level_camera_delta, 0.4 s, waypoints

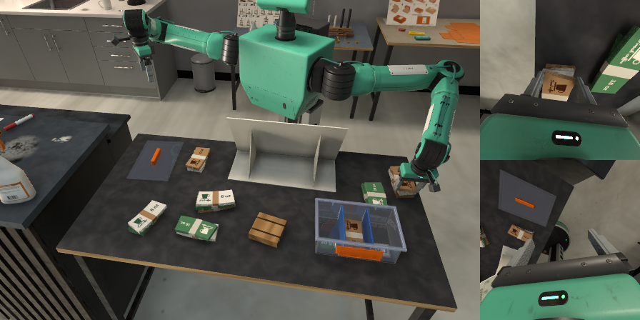R -394 569 1251, -1 100 1, -45 -1 89, 110. L 589 853 850, 2 97 23, -99 -1 12, 63. Base. Camera 893, -2 64 77, 100 2 0

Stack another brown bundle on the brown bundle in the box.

R500500500500499500500 L500474500500500500493 B500500500
